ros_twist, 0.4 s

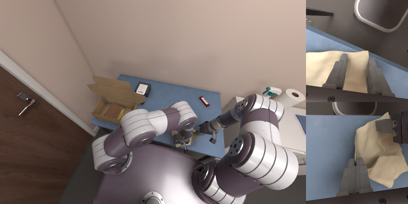R 351 -219 893, -6 31 -95, -15 94 31, 3. L 280 -106 814, 0 -2 -100, -23 97 -2, 37. Base. Camera 12 16 1674, 55 14 -82, 24 -97 0

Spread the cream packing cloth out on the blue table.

right_twist: {linear: {x: -0.001, y: 0.000, z: 0.000}, angular: {x: 0.00, y: 0.00, z: 0.00}}
right_gripper: {position: 0.005}
left_twist: {linear: {x: 0.004, y: -0.010, z: -0.008}, angular: {x: -0.01, y: 0.00, z: 0.01}}
left_gripper: {position: 0.023}
cmd_vel: {linear: {x: 0.000, y: 0.000}, angular: {z: 0.000}}
